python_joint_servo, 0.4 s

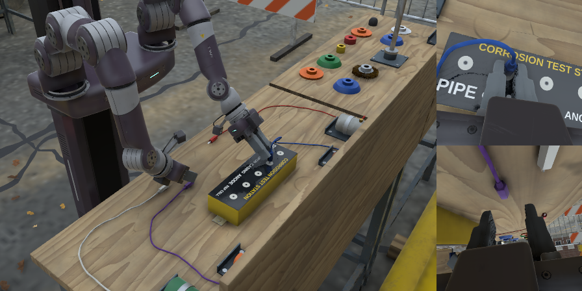R joints 12 48 22 95 65 50 19, 433 -111 49, 0 71 -71, -100 -1 0, 38. L joints -21 19 70 56 -115 21 136, 588 59 93, 72 6 -69, 9 -100 0, 13. Torso joints 771. Base. Camera 1085 -812 863, -49 63 -60, 79 61 0
right.servo_j([0.209, 0.838, 0.389, 1.660, 1.133, 0.866, 0.327])
right.gripper.move(0.038)
left.servo_j([-0.374, 0.333, 1.229, 0.981, -2.013, 0.366, 2.373])
left.gripper.move(0.013)
torso.move(0.771)
base.move(0.000, 0.000, 0.000)

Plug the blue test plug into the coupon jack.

right.servo_j([0.207, 0.844, 0.385, 1.652, 1.128, 0.868, 0.336])
left.servo_j([-0.366, 0.419, 1.214, 0.929, -2.004, 0.347, 2.366])
left.gripper.move(0.000)
